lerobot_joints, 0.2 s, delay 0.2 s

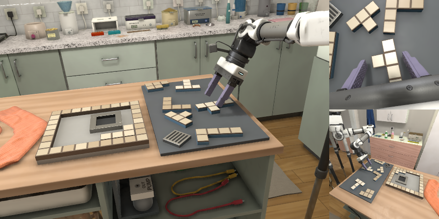R joints -50 98 99 138 123 80 -98, 663 -90 53, 52 3 -85, 7 -100 1, 76. Torso joints 635. Base. Camera 947 675 426, -14 -88 -45, -98 18 -5
{"j1.pos": -50.3, "j2.pos": 98.3, "j3.pos": 99.2, "j4.pos": 138.1, "j5.pos": 123.1, "j6.pos": 79.9, "j7.pos": -98.0, "grip.pos": 69, "t1.pos": 634.7, "forward.pos": 0.0, "left.pos": 0.0, "turn_left.pos": 0.0}

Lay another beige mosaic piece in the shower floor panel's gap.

{"j1.pos": -50.1, "j2.pos": 97.1, "j3.pos": 101.6, "j4.pos": 137.6, "j5.pos": 125.7, "j6.pos": 79.3, "j7.pos": -98.4, "grip.pos": 69, "t1.pos": 634.7, "forward.pos": 0.0, "left.pos": 0.0, "turn_left.pos": 0.0}
